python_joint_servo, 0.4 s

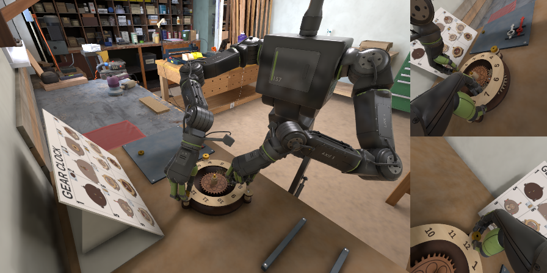R joints 77 18 -89 70 51 -57 52, 631 -41 911, -1 0 -100, 98 20 -1, 17, tips 13 30 124, 24 61 125, 6 63 125, -10 43 56, -22 41 51. L joints 36 27 -45 107 46 -73 0, 466 47 895, 2 -1 -100, -63 78 -2, 26, tips 15 -27 125, 24 -67 125, 6 -68 125, -10 -43 56, -22 -42 51. Torso joints 462. Base. Camera 886 252 1362, -63 -55 -54, -67 75 2
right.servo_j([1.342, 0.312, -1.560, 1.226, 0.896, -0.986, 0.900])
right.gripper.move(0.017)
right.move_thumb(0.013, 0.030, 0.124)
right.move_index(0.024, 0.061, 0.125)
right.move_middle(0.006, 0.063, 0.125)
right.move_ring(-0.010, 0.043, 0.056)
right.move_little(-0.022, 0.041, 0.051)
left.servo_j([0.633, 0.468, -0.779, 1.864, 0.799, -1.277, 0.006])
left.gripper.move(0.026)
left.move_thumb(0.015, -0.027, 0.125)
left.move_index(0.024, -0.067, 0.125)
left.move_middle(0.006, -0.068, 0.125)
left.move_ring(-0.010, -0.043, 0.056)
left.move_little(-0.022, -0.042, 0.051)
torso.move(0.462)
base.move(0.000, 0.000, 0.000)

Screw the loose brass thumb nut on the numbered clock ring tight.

right.servo_j([1.341, 0.063, -1.547, 1.001, 0.725, -1.462, 1.618])
right.gripper.move(0.002)
right.move_thumb(0.017, 0.045, 0.120)
right.move_index(0.022, 0.053, 0.123)
right.move_middle(0.006, 0.056, 0.122)
right.move_little(-0.021, 0.041, 0.051)
left.servo_j([0.635, 0.468, -0.777, 1.866, 0.801, -1.280, 0.007])
left.gripper.move(0.011)
left.move_thumb(0.016, -0.043, 0.120)
left.move_index(0.023, -0.058, 0.122)
left.move_middle(0.006, -0.061, 0.122)
torso.move(0.460)
